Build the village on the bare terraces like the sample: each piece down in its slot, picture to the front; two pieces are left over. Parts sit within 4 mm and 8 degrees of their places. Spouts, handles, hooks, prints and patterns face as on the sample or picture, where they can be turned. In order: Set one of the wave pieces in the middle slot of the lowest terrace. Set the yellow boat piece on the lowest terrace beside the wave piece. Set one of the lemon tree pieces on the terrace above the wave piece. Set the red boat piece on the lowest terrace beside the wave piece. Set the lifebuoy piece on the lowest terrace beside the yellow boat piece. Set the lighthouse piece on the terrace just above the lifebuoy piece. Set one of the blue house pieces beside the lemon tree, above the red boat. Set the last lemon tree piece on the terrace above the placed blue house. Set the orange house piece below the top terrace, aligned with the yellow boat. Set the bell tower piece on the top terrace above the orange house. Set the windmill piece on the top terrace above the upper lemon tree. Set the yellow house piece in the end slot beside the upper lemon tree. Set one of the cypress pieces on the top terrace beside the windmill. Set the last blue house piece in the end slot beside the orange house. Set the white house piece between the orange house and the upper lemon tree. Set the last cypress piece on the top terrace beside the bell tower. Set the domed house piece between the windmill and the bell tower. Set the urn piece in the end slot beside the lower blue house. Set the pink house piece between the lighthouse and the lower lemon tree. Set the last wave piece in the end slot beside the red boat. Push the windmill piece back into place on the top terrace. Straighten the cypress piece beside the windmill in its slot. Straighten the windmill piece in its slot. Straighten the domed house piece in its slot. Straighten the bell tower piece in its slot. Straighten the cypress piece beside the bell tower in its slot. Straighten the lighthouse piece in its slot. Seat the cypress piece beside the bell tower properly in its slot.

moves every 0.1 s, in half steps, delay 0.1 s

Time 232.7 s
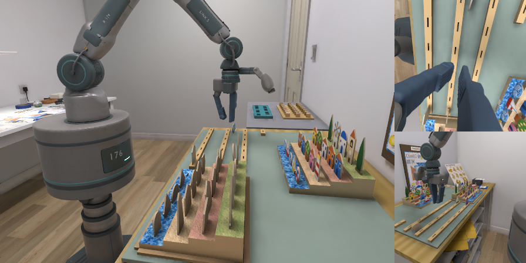C517 R529559473499600499594501465014e460430475

R531506606502504498500
R529510606
R527516599502502500500
R522520583502502500500
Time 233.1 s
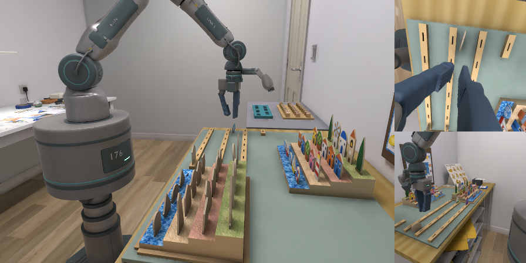C517 R536561498499600499593500462014e464435486

R514526556
R506526529
R502522510
hold
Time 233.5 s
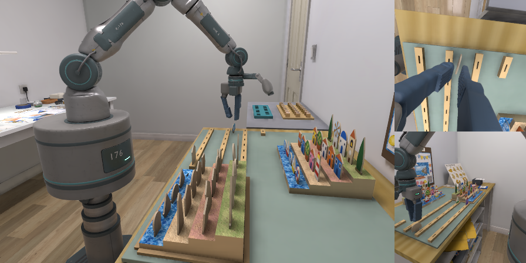C517 R539567508499600499592501462014e469441493

hold
hold
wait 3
R495498497
R495498495
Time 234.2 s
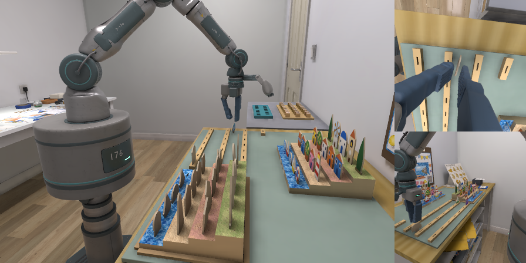C517 R540568508499600499592501462014e469441493

hold
hold
R498496500
R498498500
R498508500
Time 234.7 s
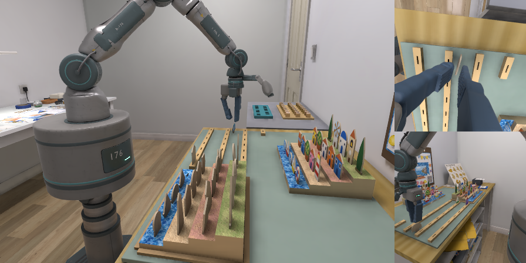C517 R539568508499600499592501462014e469441493

R498520500
R498528500
R498528500
R496526501
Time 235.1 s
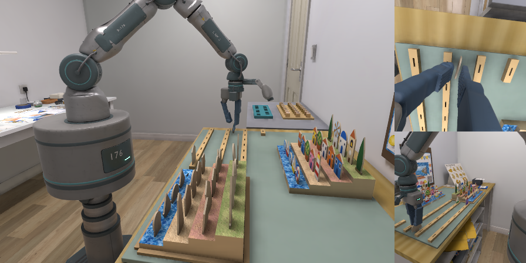C517 R539573508499600499592501462014e471443493

R494524499
R494518499
R494510501
hold
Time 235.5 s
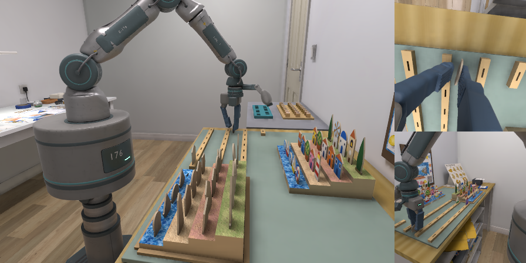C517 R539578508499600499592501462014e473446494

hold
hold
R498498498500500500486
hold
hold
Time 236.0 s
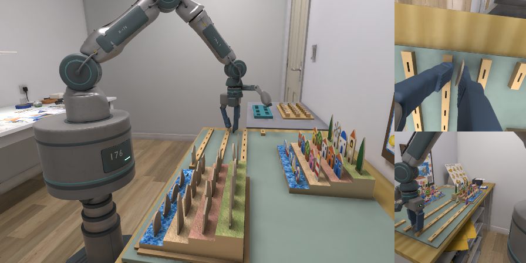C517 R539578508499600499592501462014e473446494

hold
hold
hold
R498492498
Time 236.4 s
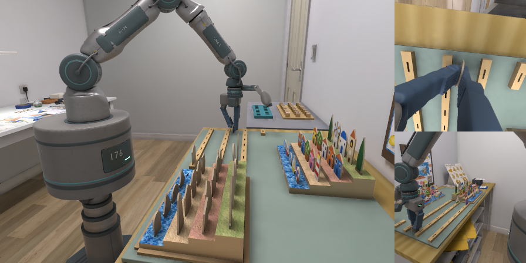C517 R539578508499600499592501462002e473446494

R498482498
R496470499
R496462501
R498468500
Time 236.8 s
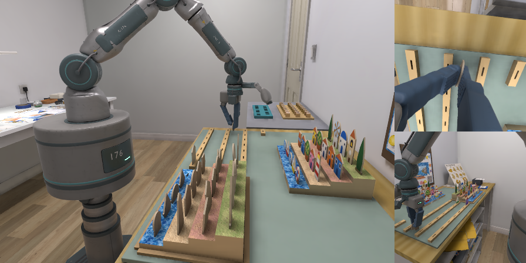C517 R538575508499600499592501462002e472445494

R498482500
R498494498
hold
hold
R494478493500492500500
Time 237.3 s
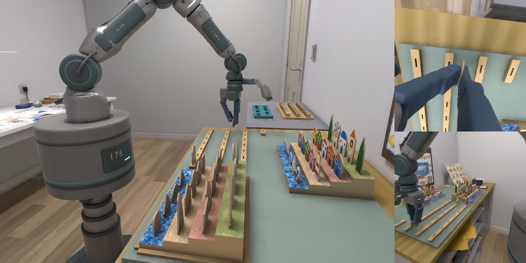C517 R538572508499600499592501462002e471443493

R490460484500482500500
R479450458500464500500
R467456431500446500500
R458466409500432500500
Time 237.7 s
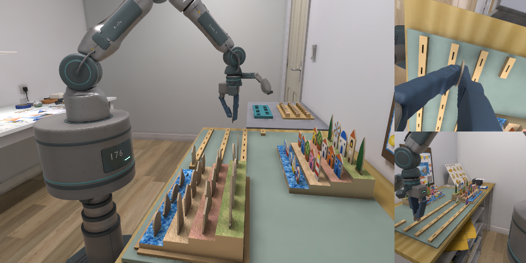C517 R536565503499600499598501479002e467438491

R454478399500422502500
R452490398500414502500
R452496398500408500500
R452496398498406500500
